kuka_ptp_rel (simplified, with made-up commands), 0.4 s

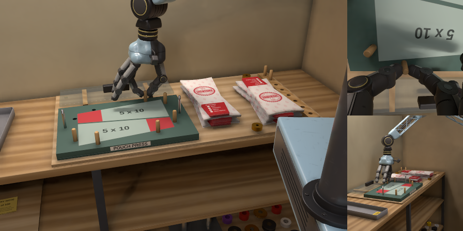R joints -26 55 25 80 -21 48 -52, 650 542 68, -3 9 -100, -29 95 9, 5, tips 0 -15 174, 30 102 174, 0 13 177, -30 95 176. Torso joints 570. Camera -432 396 582, 87 4 -49, 4 -100 -1

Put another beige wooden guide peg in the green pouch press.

PTP_REL {A1 0.16, A2 -0.61, A3 0.17, A4 0.15, A5 0.17, A6 0.41, A7 -0.09}
GRIP(7.7)
SET_thumb({thumb_x 0.0, thumb_y -13.0, thumb_z 5.1})
SET_index({index_x 0.0, index_y 1.3, index_z -0.7})
SET_middle({middle_x 0.0, middle_y 19.4, middle_z 8.2})
